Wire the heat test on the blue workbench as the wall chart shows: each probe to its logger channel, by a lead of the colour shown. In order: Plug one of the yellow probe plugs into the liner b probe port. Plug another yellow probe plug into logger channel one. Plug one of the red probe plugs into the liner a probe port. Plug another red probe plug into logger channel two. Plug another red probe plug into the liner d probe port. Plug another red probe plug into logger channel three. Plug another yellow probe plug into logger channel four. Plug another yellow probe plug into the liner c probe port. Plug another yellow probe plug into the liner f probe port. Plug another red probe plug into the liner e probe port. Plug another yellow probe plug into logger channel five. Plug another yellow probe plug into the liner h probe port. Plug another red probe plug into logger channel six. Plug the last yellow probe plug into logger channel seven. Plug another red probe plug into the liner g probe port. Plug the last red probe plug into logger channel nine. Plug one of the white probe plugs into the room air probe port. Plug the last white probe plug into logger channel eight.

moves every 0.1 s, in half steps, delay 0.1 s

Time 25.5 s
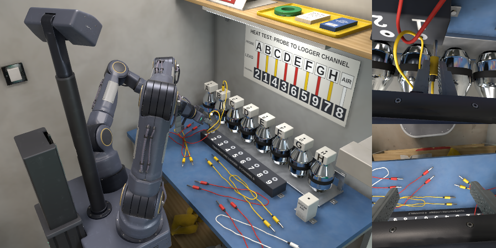C532 R473672525500600500446500584110e473603447 L517731621564565540447500585012e413651602

L512494478
L512498478
L509500483
L505498488
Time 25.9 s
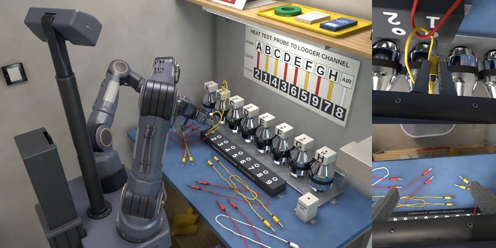C532 R473672525500600500446500584110e473603447 L519730617564565540447500585012e415650602

hold
hold
hold
L503500491
L508500485
